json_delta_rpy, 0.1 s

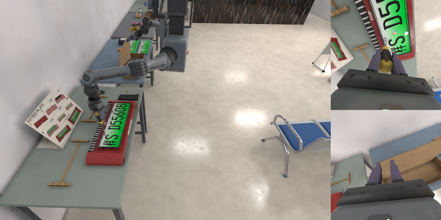R 514 -342 406, 84 -10 -53, -11 -99 0, 26. L 430 607 254, 0 0 -100, -94 35 0, 31. Base. Camera -137 1442 1100, 11 -75 -66, -99 -16 1

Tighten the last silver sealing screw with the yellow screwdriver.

{"left": {"grip": 0.23}}
